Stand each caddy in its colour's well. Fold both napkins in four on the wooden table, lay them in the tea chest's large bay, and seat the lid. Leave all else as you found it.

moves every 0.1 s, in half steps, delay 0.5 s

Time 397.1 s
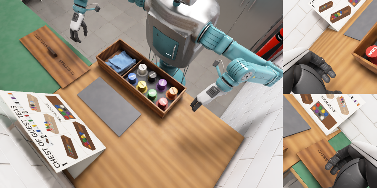C565 R414675423501600500446500416041t515519624i521575626m504575626e435648513 L568666319500600500579500561029t515475624i521431625m504431625e650650351

R413518497501508502500
R418520497501510502500
R424524496498508501500
R431530498498508501500
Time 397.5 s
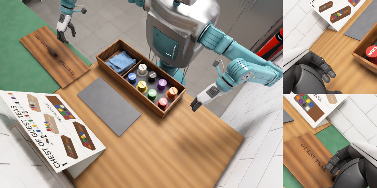C565 R396677423501600500440501420041t515519624i521575626m504575626e433649507 L568666319500600500579500561029t515475624i521431625m504431625e650650351

R438536494501508502500
R452540495501508502500
R463542496
R475538498499504503500
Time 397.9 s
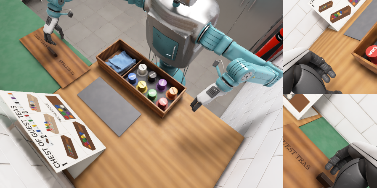C565 R378681422501600501435501424041t515519624i521575626m504575626e431650499 L568666319500600500579500561029t515475624i521431625m504431625e650650351

R484528498
R493514499500502500500
hold
R500500500
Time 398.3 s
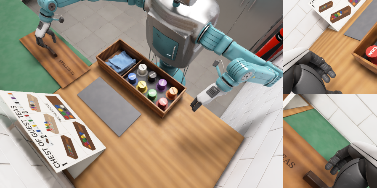C565 R366689421501600500431501427041t515519624i521575626m504575626e429652491 L568666319500600500579500561029t515475624i521431625m504431625e650650351

hold
hold
R500504500
R500508500
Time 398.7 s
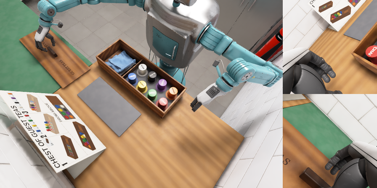C565 R363694421500600500430500428041t515519624i521575626m504575626e429654490 L568666319500600500579500561029t515475624i521431625m504431625e650650351

R500512500t501502500i500498499m500499499
R500512500t501508499i500493499m500496499
R500512500t500502500i500498500m500499500
R500512500t501509498i500494499m500497499
R500512500t500497501i500502501m500500501
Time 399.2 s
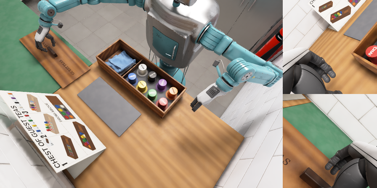C565 R363695421500600500430500429041t515519624i521575626m504575626e429654490 L568666319500600500579500561029t515475624i521431625m504431625e650650351

R502512499t500499501i500500501m500498501
R502512499t500502500i500498500m500499500
R500512500t499500500i500499500m500498500
R500512500t500499500
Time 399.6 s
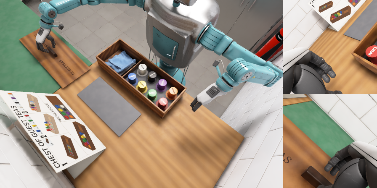C565 R363697421500600500430500429032t515524624i521570625m504573625e429655490 L568666319500600500579500561029t515475624i521431625m504431625e650650351

R500512500i500502500
R500510500t500500501i500500499m500499500
R500510500t500501500i500499500
R500512500
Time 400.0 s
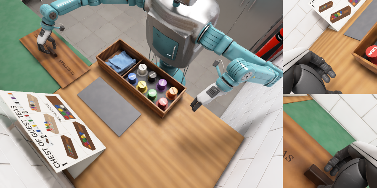C565 R363700421500600500430500429029t515525624i521569625m504571625e429656490 L568666319500600500579500561029t515475624i521431625m504431625e650650351

R500510500
hold
hold
Ri500498500m500499500
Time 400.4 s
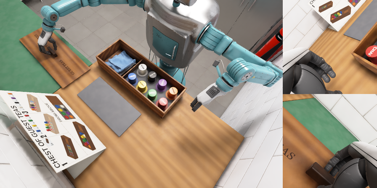C565 R363702421500600500430500429031t515524625i521569625m504570625e430657490 L568666319500600500579500561029t515475624i521431625m504431625e650650351

Rt500504500i500494500m500495500
Rm500495500
Rt500504500i500494500m500495500
Rt500504500i500494500m500495500
Rt500504500i500499500m500495500
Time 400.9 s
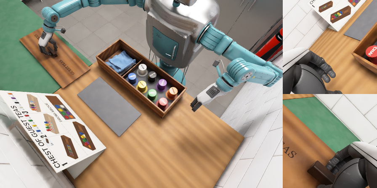C565 R363704421500600500430500428029t515525624i521568626m504569625e430658490 L568666319500600500579500561029t515475624i521431625m504431625e650650351

Rm500497500
Rt500504500m500500499
Rt500504500
Rt500502500i500496499m500497499
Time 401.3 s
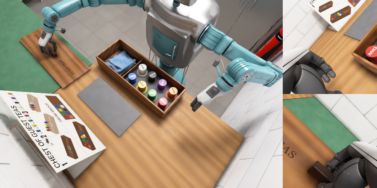C565 R363704421500600500430500428019t516529624i521563626m504564626e430658490 L568666319500600500579500561029t515475624i521431625m504431625e650650351

Rt501516494i499486495m501491497
Rt503529487i499477491m501486495
Rt504536482i498473488m501484493
Rt504535482
hold
Rt504536481
hold
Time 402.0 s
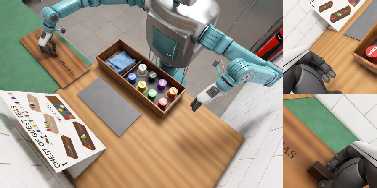C565 R363704421500600500430500428012t516534624i522561625m504562625e430658490 L568666319500600500579500561029t515475624i521431625m504431625e650650351

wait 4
R499498498
hold
hold
R500492500
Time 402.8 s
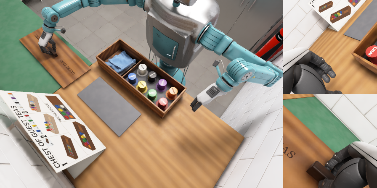C565 R363704421500600500430500429011t516534624i524560625m505561625e430658490 L568666319500600500579500561029t515475624i521431625m504431625e650650351

R500486500
R500476500499500503500
R502470499
R503466501
R503466501
R504468500
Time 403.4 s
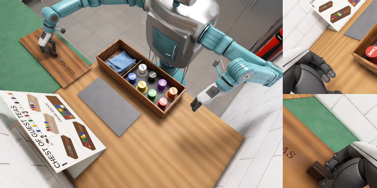C565 R363703421500600500430500429011t516534624i524560625m505561625e430657490 L568666319500600500579500561029t515475624i521431625m504431625e650650351

R504470500
R504476500
R504482500
hold
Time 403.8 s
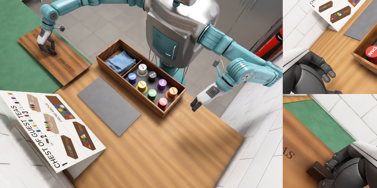C565 R363698421499600500430499429011t516534624i524560625m505561626e429655491 L568666319500600500579500561029t515475624i521431625m504431625e650650351

Rt506536481i496475488
hold
hold
R503484501e501488502
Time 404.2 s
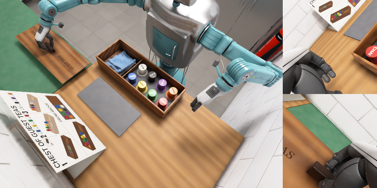C565 R364693421499600500430499429012t516534624i524560625m505561626e429654491 L568666319500600500579500561029t515475624i521431625m504431625e650650351

R506470504e499482503
R511454504499500498500t503536481m500488494
R515448504
R521444504
